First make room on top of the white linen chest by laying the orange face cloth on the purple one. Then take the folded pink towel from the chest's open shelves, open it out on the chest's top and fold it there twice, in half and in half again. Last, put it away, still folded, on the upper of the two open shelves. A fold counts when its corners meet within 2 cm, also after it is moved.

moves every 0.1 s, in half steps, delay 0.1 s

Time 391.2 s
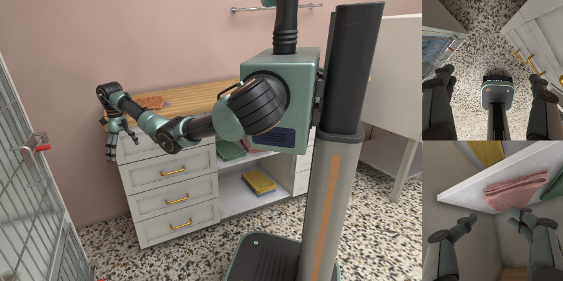C526 R578670585492560579401485501055t500464645i512535646m488536647e627569529 L404609465500600500541500591126t500575645i512426647m488426647e465577422

R457500547488504498500
R449504557488504498500
R449506559488504500500
R455512553490504500500
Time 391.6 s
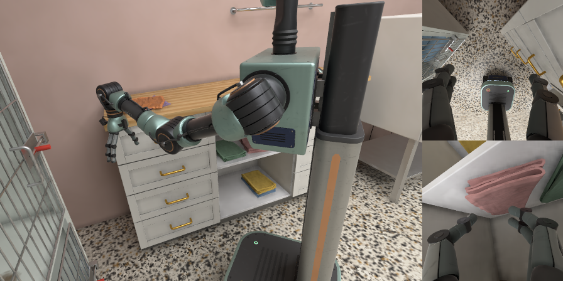C526 R567672598495568573401486506055t500464645i512535646m488536647e620572535 L404609465500600500541500591126t500575645i512426647m488426647e465577422

R465514545494502500500
R477520531
R486524522
R492528514
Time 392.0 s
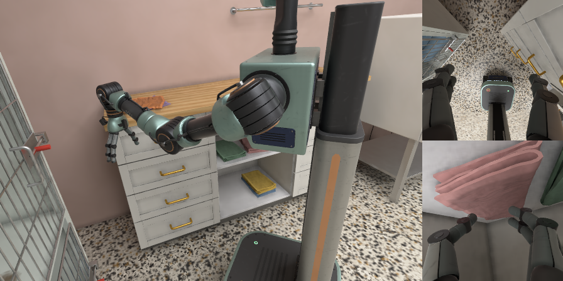C526 R562677604496569572401487507055t500464645i512535646m488536647e616583532 L404609465500600500541500591126t500575645i512426647m488426647e465577422

R494528512
R496526508
R498522504
R502510492
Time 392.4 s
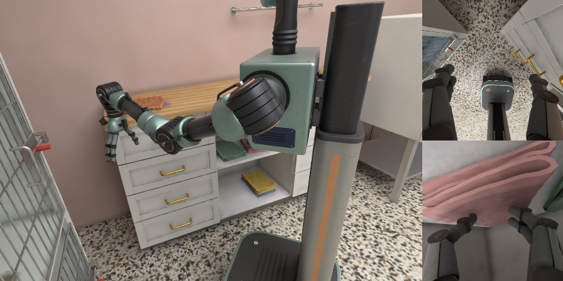C526 R561684606495569572401487507055t500464645i512535646m488536647e612591528 L404609465500600500541500591126t500575645i512426647m488426647e465577422

R504502480
R507498470
R509498464
R511498460t500499501i500500501
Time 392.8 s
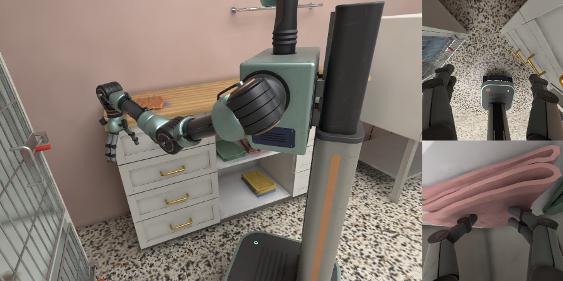C526 R562684601495569572401487507054t500464645i512535646m488536647e615590526 L404609465500600500541500591126t500575645i512426647m488426647e465577422

R509498458
R509498460
R509498462
R509498468t500499500
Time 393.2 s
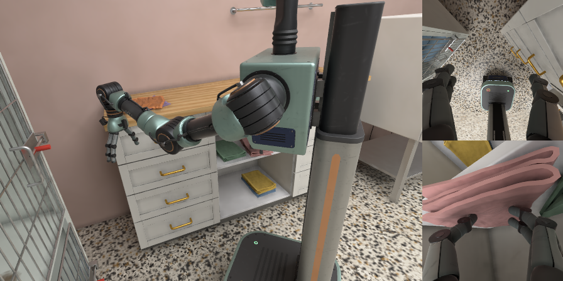C526 R564684592495569572401487507055t500464646i512535647m488536647e618589523 L404609465500600500541500591126t500575645i512426647m488426647e465577422

R507496474
R504486484
R502474494
R502458496i500500499
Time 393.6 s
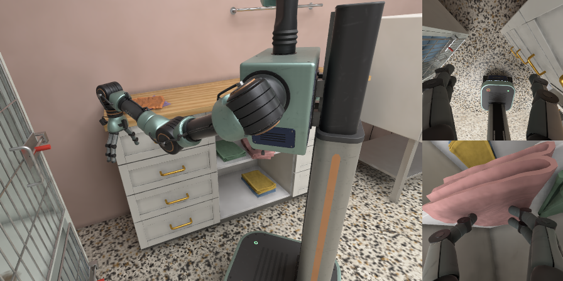C526 R565680589495569572401486507055t500463646i512535647m488536647e621586523 L404609465500600500541500591126t500575645i512426647m488426647e465577422

R506452490
R517462470502506508500
R529476453506512516500
R537486443508516522500
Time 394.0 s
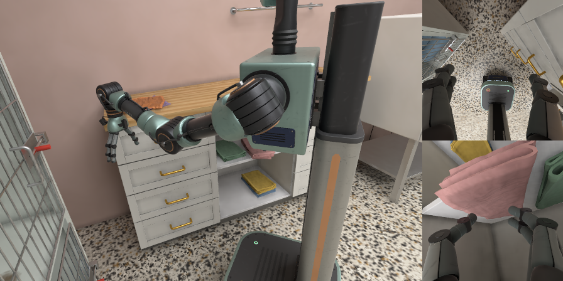C526 R569673582494567574403479512055t500463646i512535646m488536647e624575528 L404609465500600500541500591126t500575645i512426647m488426647e465577422

R541492441509520526500
R541494443509522530500
R537496449509520530500
R533498455507518530500
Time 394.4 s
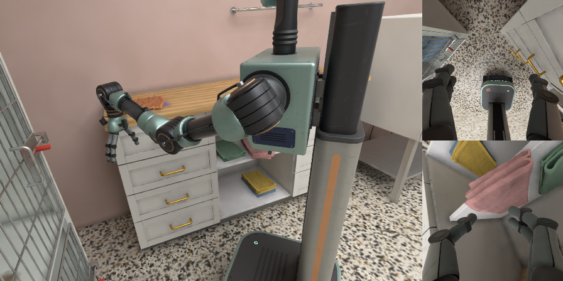C526 R578672570492561579413457524055t500463646i512535646m488536647e631575518 L404609465500600500541500591126t500575645i512426647m488426647e465577422

R527498465507518530500
R523504473507518530500
R518510478507518530500
R514516482505516532500
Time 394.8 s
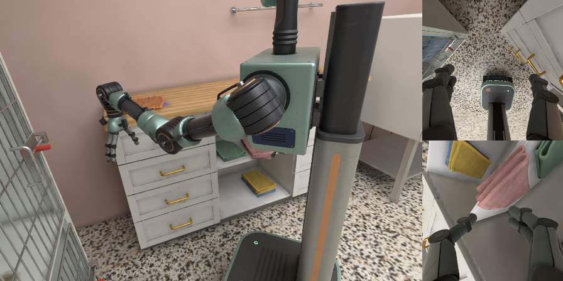C526 R582674566490555583427440531055t500463646i512535646m488536647e635578506 L404609465500600500541500591126t500575645i512426647m488426647e465577422

R510522486503514534500
R510528488503514534500
R510530490503514534500
R510532490503512534500
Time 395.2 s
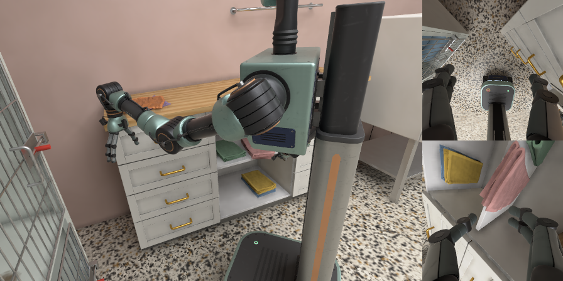C526 R584679563485550585448423536055t500463646i512535646m488536647e634584497 L404609465500600500541500591126t500575645i512426647m488426647e465577422

R510532494503512534500
R512532502501510534500
R510530512501508534500
R509528528501508534500
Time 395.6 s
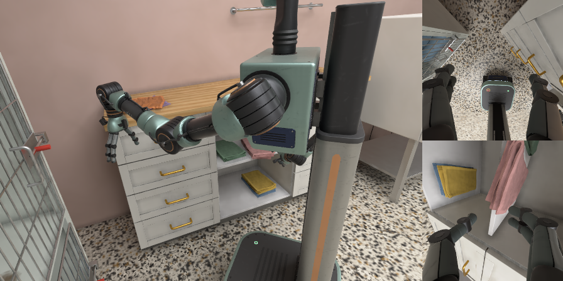C526 R586687565479544588475411538055t500463646i512535646m488536647e630591492 L404609465500600500541500591126t500575645i512426647m488426647e465577422

R509524538499506530500
R507516534500502522500
R503510524500502514500
hold
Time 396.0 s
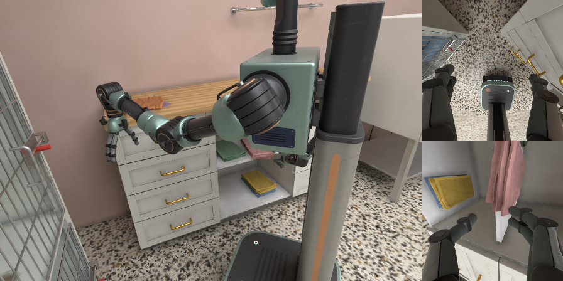C526 R587691571475541588488409539055t500463646i512535646m488536647e626596495 L404609465500600500541500591126t500575645i512426647m488426647e465577422

R502498502500500502500
hold
hold
R498498510504502500500
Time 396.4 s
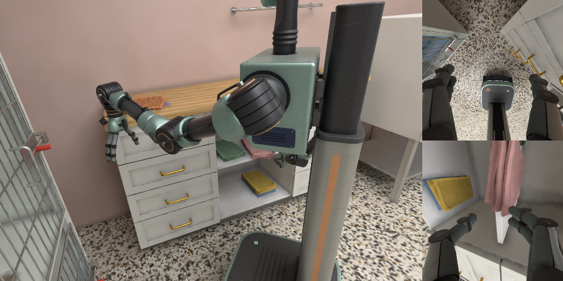C526 R587691572475540588489408539055t500463646i512535646m488536647e626596496 L404609465500600500541500591126t500575645i512426647m488426647e465577422

R496498522506504502500
R493496530506504502500
R491496534504504500500
R489496532502502500500
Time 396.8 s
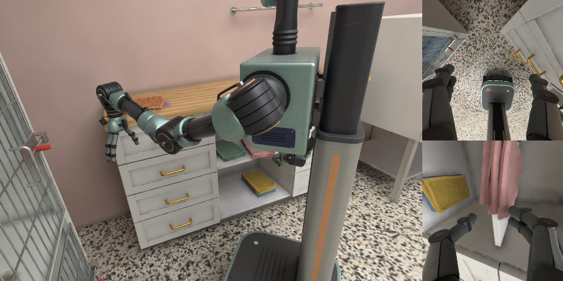C526 R586691578477537590491407536055t500463646i512535646m488536647e623598498 L404609465500600500541500591126t500575645i512426647m488426647e465577422

R489494528
R494488520
R496484512
R498478502
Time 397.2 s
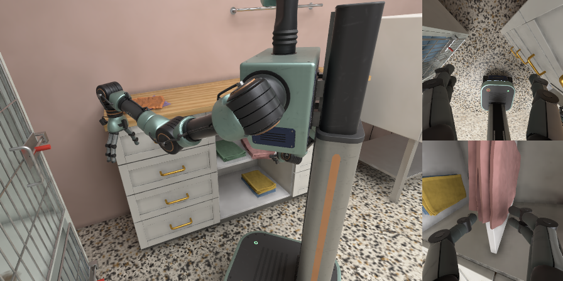C526 R584689583477537590491407536055t500463646i512535646m488536647e622597501 L404609465500600500541500591126t500575645i512426647m488426647e465577422

R500476498
R500478494
R498480492
R490486492
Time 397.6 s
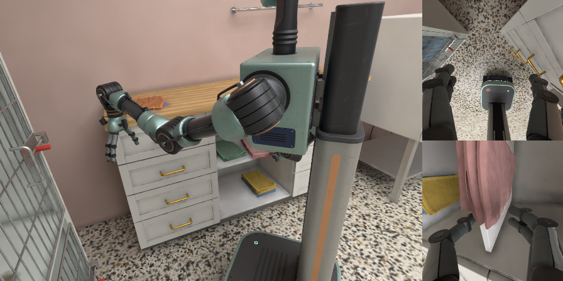C526 R584685582477537590491407536055t500463646i512535646m488536647e625594502 L404609465500600500541500591126t500575645i512426647m488426647e465577422

R486492494
R484496494
R484496494
R484496494
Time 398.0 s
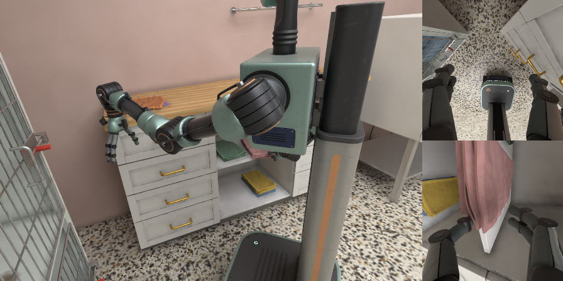C526 R580684581477537590491407536055t500463646i512535646m488536647e625594502 L404609465500600500541500591126t500575645i512426647m488426647e465577422

R484496494
R486498494
R488498494
hold
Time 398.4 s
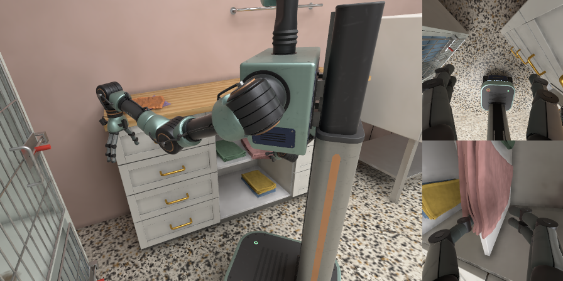C526 R577684580477537590491407536055t500463646i512535646m488536647e625595501 L404609465500600500541500591126t500575645i512426647m488426647e465577422

hold
hold
R498498498t500502500i500499501m500498500
R496496496t500505500i500495501m500495500
R496496494t500505500i500495500m500495500
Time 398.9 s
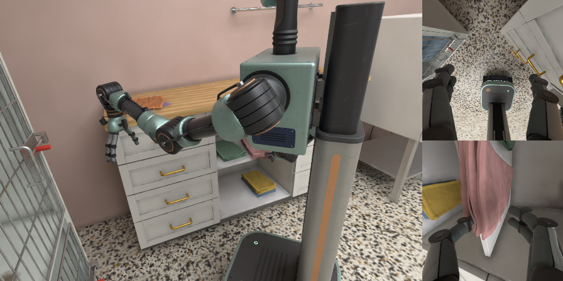C526 R576684579477537590491407536052t500465646i512534647m488534647e625595501 L404609465500600500541500591126t500575645i512426647m488426647e465577422

R498498494t500506500i500495500m500495500
Rt500506500i500494500m500495500
Rt500506500i500495500m500495500
R500496500t500506500i500495500m500495500
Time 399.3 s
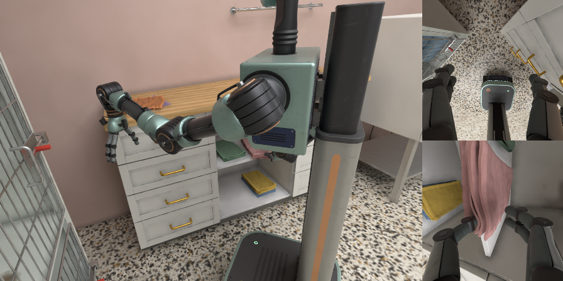C526 R576684579477537590491407536037t500473646i512527647m488527647e625596500 L404609465500600500541500591126t500575645i512426647m488426647e465577422

Rt500506500i500494500m500495500
R500496500t500506500i500495500m500495500
R500498500t500506500i500494500m500495500
R498500500t500506500i500494500m500495500
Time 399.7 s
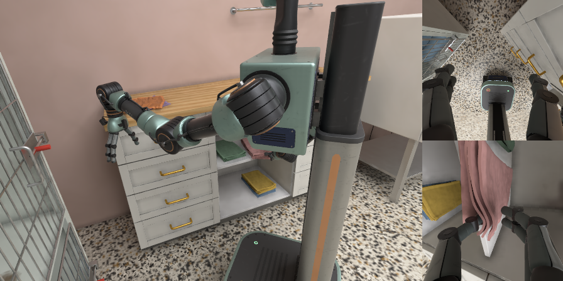C526 R576684579477537590491407536025t500479646i512521647m488522647e625595500 L404609465500600500541500591126t500575645i512426647m488426647e465577422

R498502500t500506500i500494500m500495500
R500504498t500506500i500494500m500495500
R502504496t500506500i500494500m500495500
R502504496t500506500i500494500m500495500
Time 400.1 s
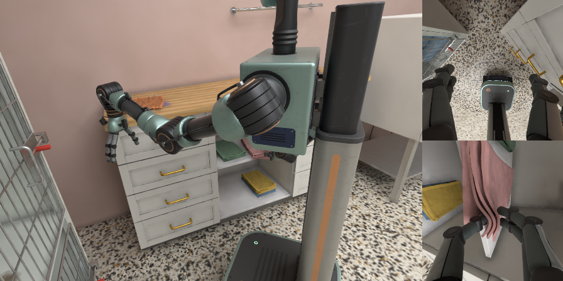C526 R576685579477537590491407535011t500487646i512514647m488516647e624596500 L404609465500600500541500591126t500575645i512426647m488426647e465577422

R502504496t500506500i500494500m500495500
R500504496t500507500i500494500m500495500
R500504496t500507499i500493499m500494500
Rt500503499i500492499m500494500
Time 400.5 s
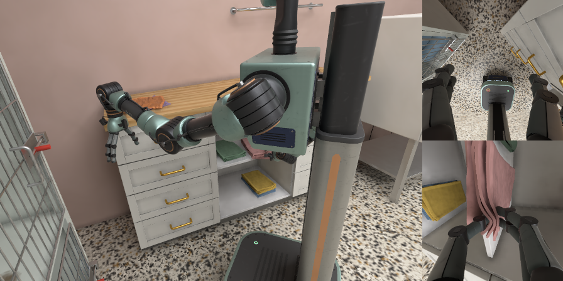C526 R576686578477537590491407535005t500490647i512511648m488513648e623598499 L404609465500600500541500591126t500575645i512426647m488426647e465577422

Rt500503498i500496498m500493499
R500490500m500492499
R498480500500502502500m500492499
R494474496500504502500m500491498
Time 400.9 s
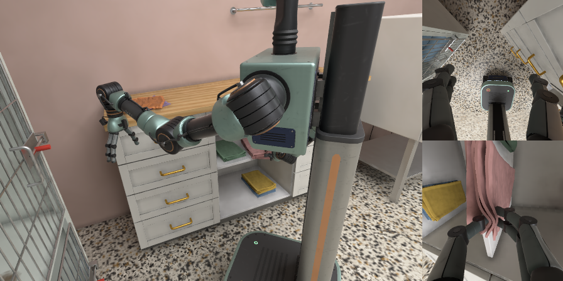C526 R576685578477537590492407536004t500489647i512510648m488509649e624596500 L404609465500600500541500591126t500575645i512426647m488426647e465577422

R490474492500506500500t500511495i500492497m500492496
R484480486500506500500t500522489i500484493m500484491
R480490480500506500500t500532481i500476488m500476486
R481496476500506502500t500533479i500475486m500474485
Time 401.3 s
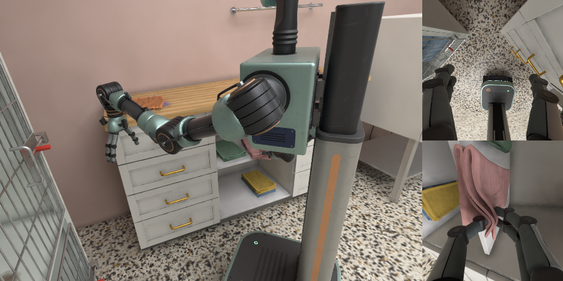C526 R573681576481537591493407536001t500490646i512509647m488508648e625596498 L404609465500600500541500591126t500575645i512426647m488426647e465577422

R485498476500506502500
R492508482i500476487
R498522488
R502524494
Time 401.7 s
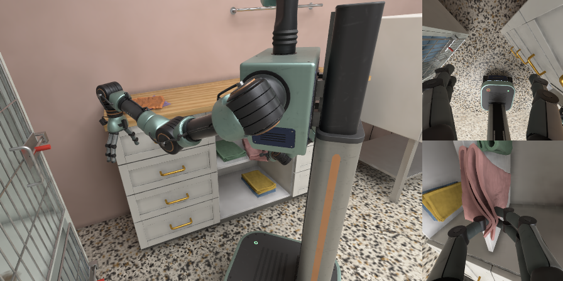C526 R571683572483537591495407537000t500491646i512508647m488508647e623599494 L404609465500600500541500591126t500575645i512426647m488426647e465577422

R502520496
R500510498
hold
hold
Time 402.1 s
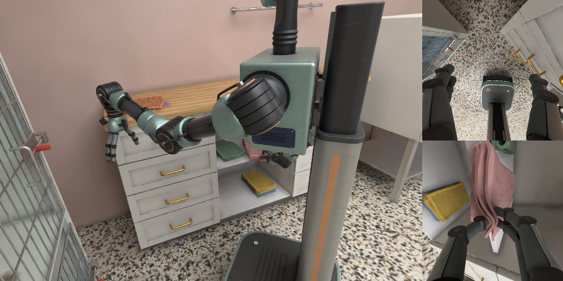C526 R571686572483537591495407537000t500491646i512508647m488508647e621601493 L404609465500600500541500591126t500575645i512426647m488426647e465577422

R502498498
Rt500531480m500475486
Rt500518488i500488493m500487492
R500498498t500493498i500510499m500510498
Rt500475499i500524500m500526499
Rt500472501i500528501m500528501
Rt500478500m500521500
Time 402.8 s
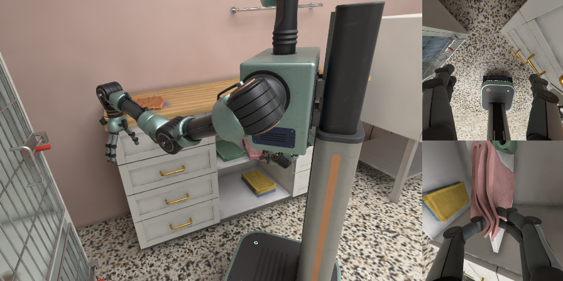C526 R571686572483537591495407537029t500476645i512522646m488523646e621601493 L404609465500600500541500591126t500575645i512426647m488426647e465577422

Rt500492500i500509500m500508500
Ri500502500
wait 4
R500500498
R502508498
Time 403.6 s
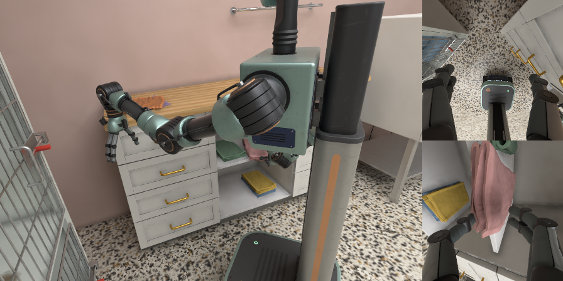C526 R571687572483537591495407537056t500463645i512536647m488536647e621601493 L404609465500600500541500591126t500575645i512426647m488426647e465577422

R504514496
R510514480
R515508464
R519496456500500498500
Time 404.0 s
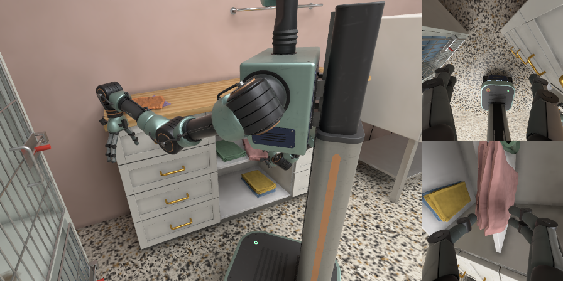C526 R572690569483537591495407537056t500463645i512536647m488536647e620602490 L404609465500600500541500591126t500575645i512426647m488426647e465577422

R517480458498500494500
R513452472494498486500
R508432488492496478500
R504436498491492472500
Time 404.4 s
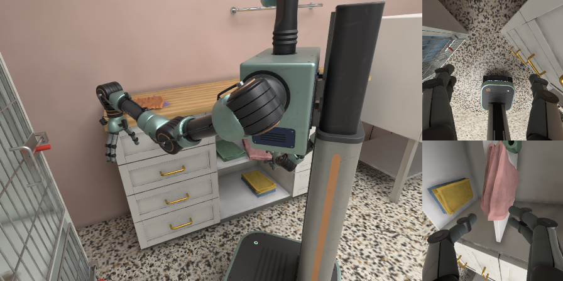C526 R576681562486542590485410540056t500463645i512536647m488536647e628594489 L404609465500600500541500591126t500575645i512426647m488426647e465577422

R502448502493490468500
R500462508495486466500
R500470512497484466500
R500476516497484466500
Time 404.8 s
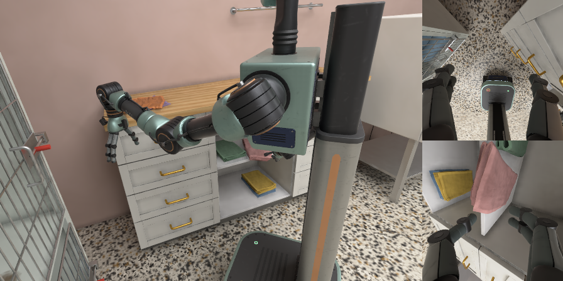C526 R576673563488549586463417542056t500463645i512536647m488536647e634584499 L404609465500600500541500591126t500575645i512426647m488426647e465577422

R500482518497484468500
R498486520497484468500
R496490518497482468500
R494494520497482468500
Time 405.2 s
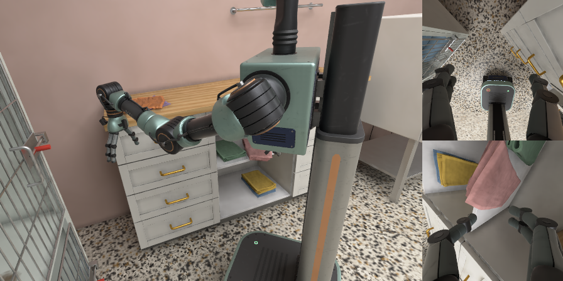C526 R575670567491554584439430538056t500463645i512536647m488536647e633579509 L404609465500600500541500591126t500575645i512426647m488426647e465577422

R489496524495482468500
R487498526495482468500
R487498530495480468500
R487498534493480470500
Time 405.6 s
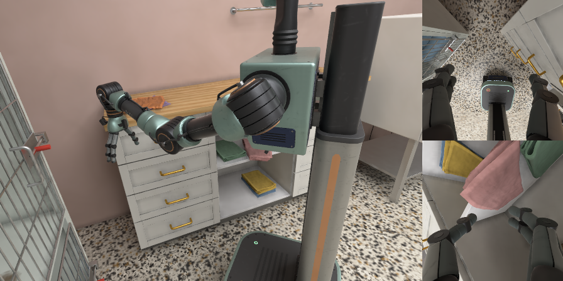C526 R573670572493559580419449530056t500463645i512536647m488536647e630577519 L404609465500600500541500591126t500575645i512426647m488426647e465577422

R485500536493480470500
R483502538493480472500
R483502540493478472500
R481502542493478474500
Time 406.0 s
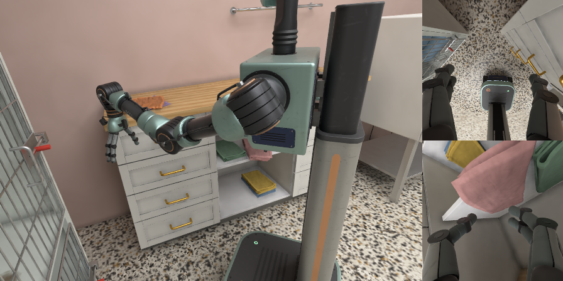C526 R569671582495566575405473517056t500463645i512536647m488536647e625573529 L404609465500600500541500591126t500575645i512426647m488426647e465577422

R483502538494482478500
R487502528496486484500
R492500516496492490500
R496498506498496496500
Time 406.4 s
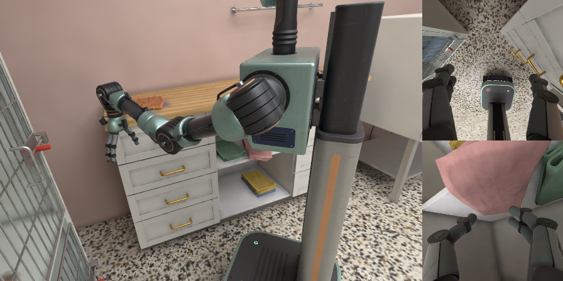C526 R566672588495569572401485507056t500463645i512536647m488536647e621573533 L404609465500600500541500591126t500575645i512426647m488426647e465577422

hold
hold
R502498498500500500500
R500498500
R496498508
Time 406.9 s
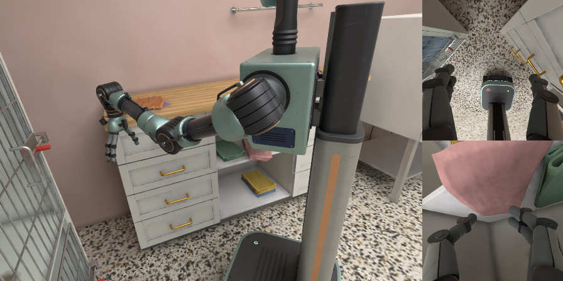C526 R566672588495569572401487506056t500463645i512536647m488536647e621573533 L404609465500600500541500591126t500575645i512426647m488426647e465577422

R492500518
R485506534
R479512546
R479520542
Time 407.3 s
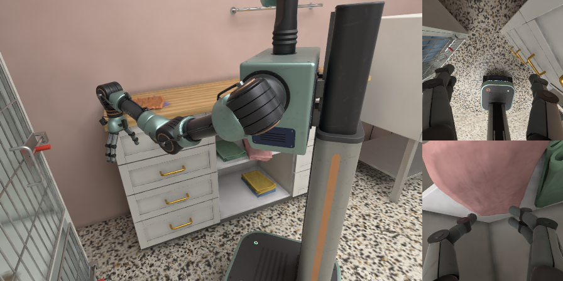C526 R563674596495569572401486506056t500463645i512536647m488536647e619578533 L404609465500600500541500591126t500575645i512426647m488426647e465577422

R485524528
R492528516
R494530510
R496526504
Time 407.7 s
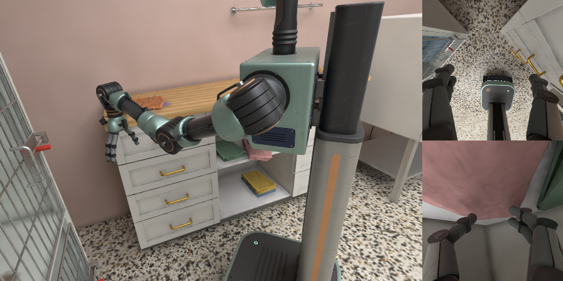C526 R560680600495569572401487507056t500463645i512536647m488536647e615588527 L404609465500600500541500591126t500575645i512426647m488426647e465577422

R498518504
R500510510
R500502518
R499498528
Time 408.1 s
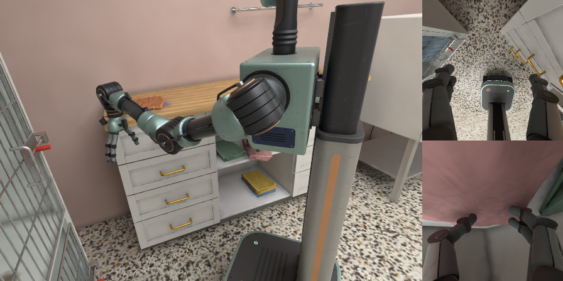C526 R560684603495569572401487506055t500463645i512536647m488536647e613592526 L404609465500600500541500591126t500575645i512426647m488426647e465577422

R497496536
R499498540
R499498542
R499498540
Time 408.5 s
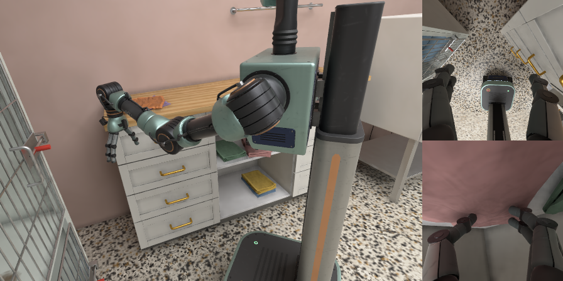C526 R559684610495569572401487506055t500463645i512536647m488536647e609593528 L404609465500600500541500591126t500575645i512426647m488426647e465577422

R499498540
R499498538
R499496540t500501501
R499496532
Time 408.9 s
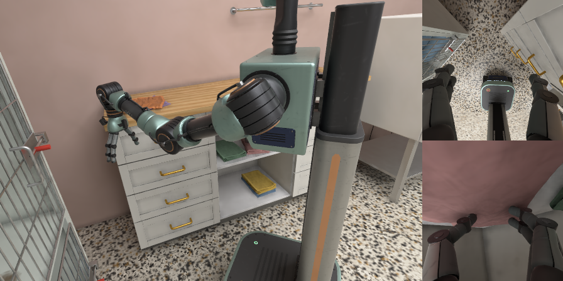C526 R559684620495569572401486506055t500463645i512536647m488536647e604594531 L404609465500600500541500591126t500575645i512426647m488426647e465577422

R499496524
R500486512502500500500
R500474502504500500500
R502466494506500502500t500499499
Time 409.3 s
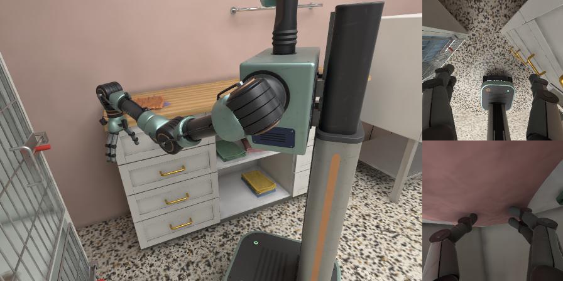C526 R558682623495569572401486506055t500464646i512536647m488536647e603593533 L404609465500600500541500591126t500575645i512426647m488426647e465577422

R506458488508500502500
R511458476506498502500
R515464462504498502500
R523472443
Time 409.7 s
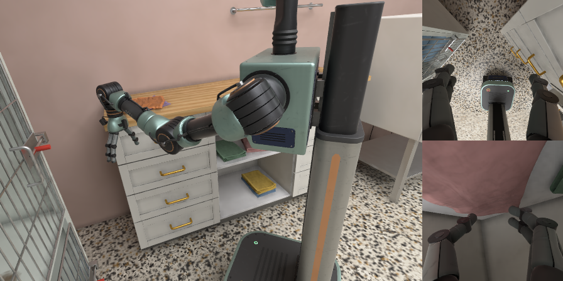C526 R560674620494566575401485505055t500463645i512536647m488536647e611583535 L404609465500600500541500591126t500575645i512426647m488426647e465577422

R530480427502500500500
R534486419502500500500
R534492419502500502500
R534496417504500502500
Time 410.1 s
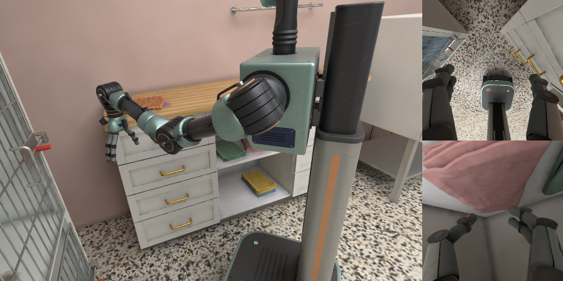C526 R566671604493564576401484504055t500463645i512536647m488536647e618572537 L404609465500600500541500591126t500575645i512426647m488426647e465577422

R532498419506500502500
R532498419508500502500
R528498427508500502500
R521498442506500502500
